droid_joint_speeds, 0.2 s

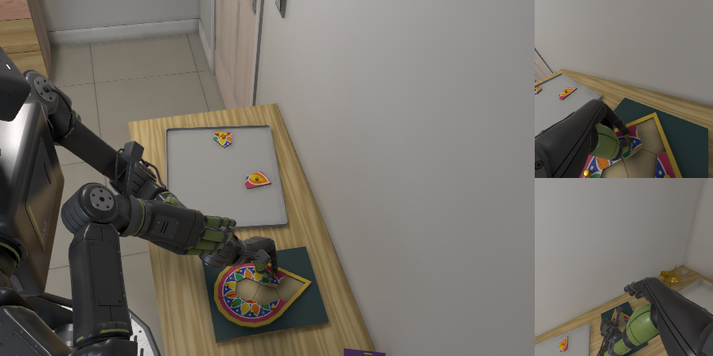R joints 105 48 -69 143 -112 91 -39, 387 -75 449, 33 66 -68, 87 -50 -6, 96, tips 15 -12 123, 21 106 124, 4 106 125, -13 107 122, -28 104 102. L joints 34 2 -52 79 -16 -88 116, 560 32 49, 38 -24 -89, -52 -85 0, 0, tips 15 -35 125, 16 -55 126, 6 -44 65, -10 -42 58, -22 -41 52. Torso joints 395. Base. Camera 390 -673 1264, 12 63 -77, 99 -9 8

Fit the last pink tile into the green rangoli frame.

[0.00, 0.00, 0.00, 0.00, 0.00, 0.00, 0.00, 0.00, 0.000, 0.000, 0.000, 0.000, 0.000, 0.000, 0.000, 0.000, 0.000, 0.000, 0.000, 0.000, 0.000, 0.000, 0.000, -0.05, 0.04, -0.17, -0.03, -0.29, 0.11, 0.14, 1.00, 0.000, 0.000, 0.000, 0.000, 0.000, 0.000, 0.000, 0.000, 0.000, 0.000, 0.000, 0.000, 0.000, 0.000, 0.000, 0.000, 0.000, 0.000, 0.00]
